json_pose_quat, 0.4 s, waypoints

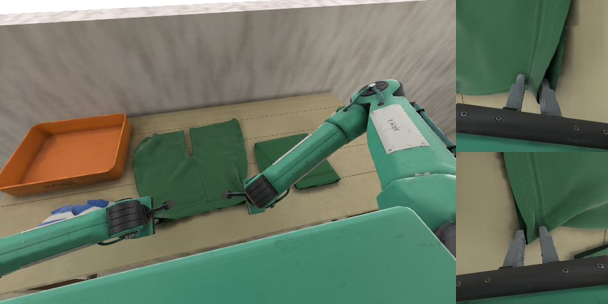R 373 -146 27, 31 -1 -95, 95 -1 31, 22. L 378 199 29, 32 0 -95, -95 0 -32, 22. Base. Head -12 52. Camera 128 -15 658, 60 -13 -79, -21 -98 0
{"right": {"position": [0.373, -0.146, 0.027], "rotation": [0.113, 0.700, 0.696, 0.110], "gripper": 0.022}, "left": {"position": [0.378, 0.199, 0.029], "rotation": [0.114, -0.699, 0.696, -0.115], "gripper": 0.022}, "base": [0.000, 0.000, 0.000], "head": [-0.209, 0.906]}

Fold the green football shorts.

{"right": {"position": [0.366, -0.146, 0.033], "rotation": [0.103, 0.701, 0.698, 0.103]}, "left": {"position": [0.370, 0.199, 0.034], "rotation": [0.106, -0.697, 0.701, -0.105]}}
